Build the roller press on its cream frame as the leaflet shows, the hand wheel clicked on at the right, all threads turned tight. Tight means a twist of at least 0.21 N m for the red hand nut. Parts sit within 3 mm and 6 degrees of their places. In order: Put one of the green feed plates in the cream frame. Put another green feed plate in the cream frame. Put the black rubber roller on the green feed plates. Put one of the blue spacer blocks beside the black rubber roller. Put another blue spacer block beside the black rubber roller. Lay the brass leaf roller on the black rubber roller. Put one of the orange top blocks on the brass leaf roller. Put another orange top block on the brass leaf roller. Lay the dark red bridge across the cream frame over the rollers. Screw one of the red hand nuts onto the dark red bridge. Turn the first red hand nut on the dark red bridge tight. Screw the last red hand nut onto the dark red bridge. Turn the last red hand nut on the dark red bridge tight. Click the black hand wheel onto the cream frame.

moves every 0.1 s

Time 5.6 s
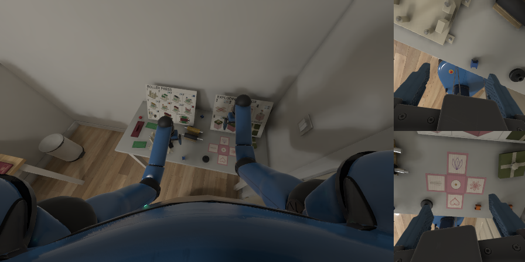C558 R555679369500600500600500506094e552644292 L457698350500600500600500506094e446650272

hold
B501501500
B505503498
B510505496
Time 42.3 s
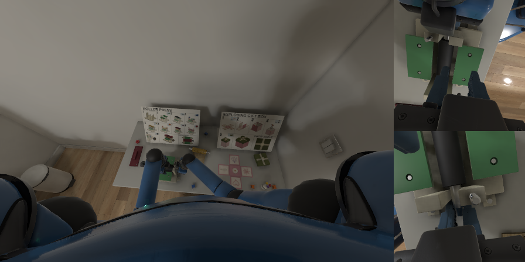C558 R466733316465594503509500600015e539653260 L447709309500600500491500400034e441653230

hold
hold
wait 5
R500500500500500500511
hold
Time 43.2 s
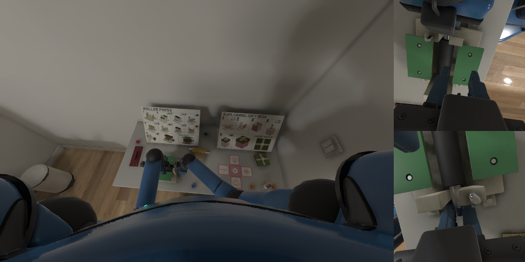C558 R466733316465594503509500600015e540653260 L447709309500600499491500400034e441653230

hold
hold
hold
R502496500 L501496499500501500500
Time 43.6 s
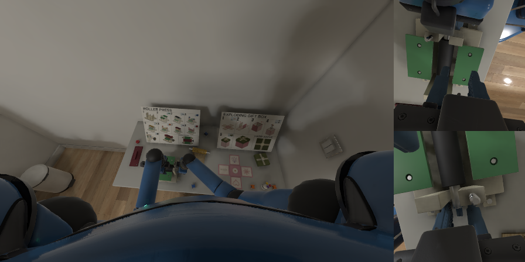C558 R466733316465594503509500600026e540653260 L447709309500600499491500400034e441653230

R505490501500500499500 L502489499500502500500
R513486505500500497500 L509490496500508500500
R523485512500500494500 L519497492500515500500
R534486520499500491500 L529505487500523500500
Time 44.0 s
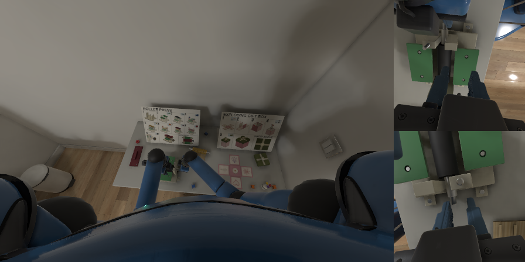C558 R472727319470595503509500600026e542653259 L452706307500600500479500402034e440653229

R542487526499500489500 L538512483501531500500
R546488529499500487500 L543518481500536500500
R547487530499500487500 L546519480500539499500
R543488528499500488500 L547519480500539499500
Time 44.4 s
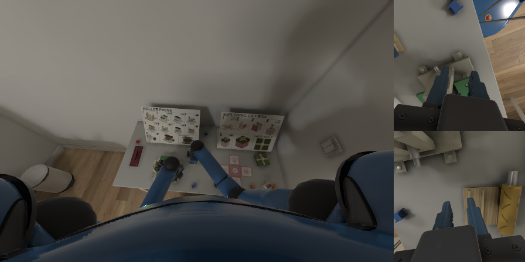C558 R491722331486599501509500600026e542653263 L470713299500600500432500426034e434652228

R538490525499500489500 L547519479500539499500
R530492520499500491500 L542519481500535499500
R521495513499500493500 L535520484500529499500
R511497507 L523518490500519499500
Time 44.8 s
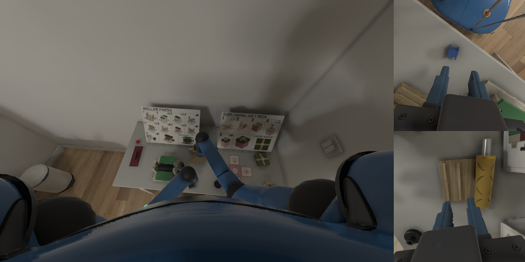C558 R505718339499600500509500600026e541652268 L488721291499600500404500471034e433653234

L511516496500509499500
L503512499
hold
L500500500500500500500
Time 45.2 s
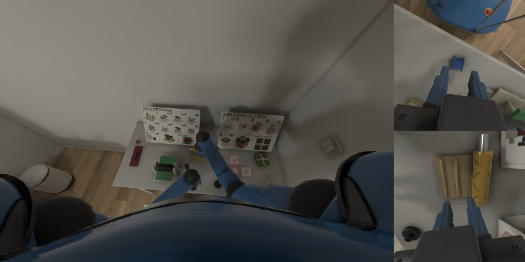C558 R506718340500600500509500600026e541652269 L491726290500600500402500478034e434653235

hold
hold
L501505500
L501513500
